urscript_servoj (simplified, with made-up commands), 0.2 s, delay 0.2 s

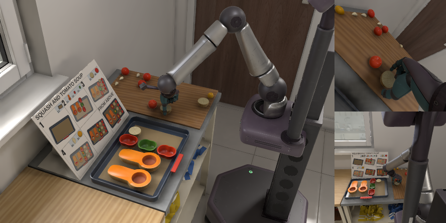R joints -8 35 26 101 -54 72 136, 498 102 40, 0 0 -100, 25 -97 0, 42, tips 15 8 124, 15 86 126, 6 44 74, -10 40 66, -21 39 59. Torso joints 556. Base. Camera 33 1331 1080, 27 -73 -63, -93 -36 1
servoj([-0.1369, 0.6100, 0.4538, 1.7578, -0.9357, 1.2497, 2.3712])
rq_move(144)
set_thumb([0.015, 0.008, 0.124])
set_index([0.015, 0.086, 0.126])
set_middle([0.006, 0.044, 0.074])
set_ring([-0.010, 0.040, 0.066])
set_little([-0.021, 0.039, 0.059])
set_torso([0.556])
set_base([0.000, 0.000, 0.0000])

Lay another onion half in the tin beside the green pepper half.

servoj([-0.1392, 0.6138, 0.4522, 1.7583, -0.9371, 1.2486, 2.3743])
rq_move(155)
set_thumb([0.015, 0.014, 0.124])
set_index([0.015, 0.082, 0.126])
set_middle([0.006, 0.044, 0.073])
set_ring([-0.010, 0.041, 0.065])
set_base([0.000, 0.000, 0.0001])
